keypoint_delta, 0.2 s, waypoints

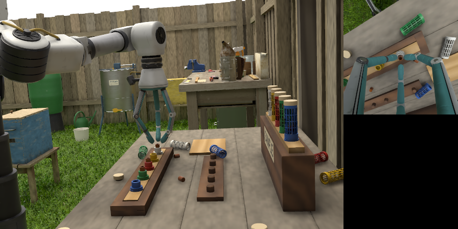R -58 250 1146, 0 100 0, 90 0 43, 21, tips 0 -17 200, 14 8 199, -15 9 199. Base. Camera 1119, -1 16 99, 100 7 0

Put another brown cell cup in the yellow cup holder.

R507489504499500487498501514t500496500i504502500m498501500 B500500500
